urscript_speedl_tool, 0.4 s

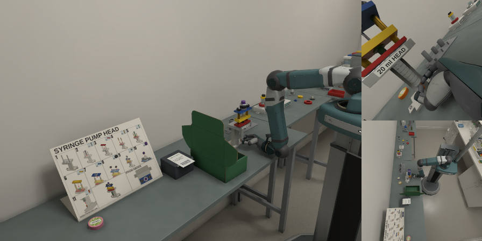R 297 715 1370, -98 8 20, 20 4 98, 0, tips 17 35 106, 19 53 109, 7 45 63. Base. Camera 763, -2 39 92, 100 4 0

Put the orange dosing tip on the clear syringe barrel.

speedl(in_tool([0.000, 0.000, 0.000, 0.00, 0.00, 0.00]), a=5)
rq_move(248)
set_thumb([-0.006, -0.021, 0.004])
set_index([-0.005, 0.023, 0.011])
set_middle([0.000, 0.000, 0.000])
set_base([0.000, 0.000, 0.000])
